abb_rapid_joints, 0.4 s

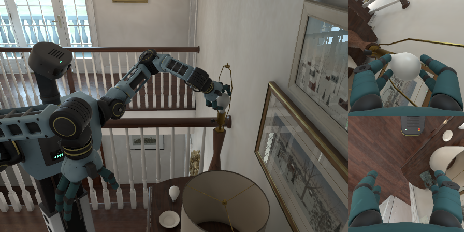R joints 143 18 -124 67 -40 100 128, 491 -127 1475, 0 0 -100, 0 100 0, 112, tips 19 -66 131, 19 66 131, -19 66 131, -19 -66 131. L joints 8 122 0 104 -106 95 94, 400 597 1440, 7 75 -65, 6 65 76, 56, tips 19 36 131, 19 -37 131, -19 -36 131, -19 36 131. Torso joints 930. Camera 951 -326 1973, -58 64 -51, 74 68 1
T_ROB_R: MoveAbsJ [142.6,17.8,-123.7,66.8,-40.5,100.0,128.2], vmax, fine, tool0;
T_ROB_R: g_MoveTo 111.7;
T_ROB_R: Set_thumb [18.6,-65.8,131.2];
T_ROB_R: Set_index [18.6,65.7,131.2];
T_ROB_R: Set_middle [-18.6,65.7,131.2];
T_ROB_R: Set_ring [-18.6,-65.7,131.2];
T_ROB_L: MoveAbsJ [7.5,122.1,0.4,103.8,-106.2,95.1,94.3], vmax, fine, tool0;
T_ROB_L: g_MoveTo 56.1;
T_ROB_L: Set_thumb [18.7,35.7,130.6];
T_ROB_L: Set_index [18.6,-36.6,130.9];
T_ROB_L: Set_middle [-18.6,-36.3,130.6];
T_ROB_L: Set_ring [-18.6,35.9,131.0];
Set_torso [930.3];

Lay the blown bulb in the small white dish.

T_ROB_R: MoveAbsJ [142.5,17.7,-123.7,66.6,-40.6,100.0,128.1], vmax, fine, tool0;
T_ROB_L: MoveAbsJ [5.9,122.4,1.3,103.2,-106.2,95.5,95.2], vmax, fine, tool0;
T_ROB_L: g_MoveTo 28.9;
T_ROB_L: Set_thumb [18.5,26.0,130.7];
T_ROB_L: Set_index [18.6,-24.5,129.7];
T_ROB_L: Set_middle [-18.6,-23.3,129.6];
T_ROB_L: Set_ring [-18.6,23.1,129.9];
